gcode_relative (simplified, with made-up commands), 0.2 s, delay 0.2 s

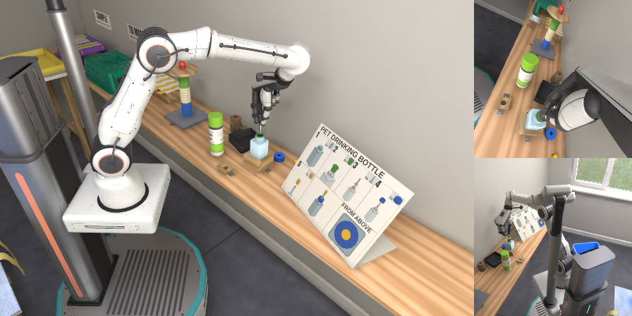R 535 248 211, -6 -11 -99, -42 90 -8, 0, tips 21 54 176, 34 76 179, 8 76 177, -14 60 82, -30 58 74. Base. Camera 467 -821 838, -2 80 -60, 100 2 0

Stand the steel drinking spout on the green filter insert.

G91 G1 X-0.1 Y0.0 Z-3.2 A0.7 B-0.2 C0.0 S0.0
M100 (index) 0.0 -1.2 -0.4
M100 (ring) 0.4 0.0 -1.4
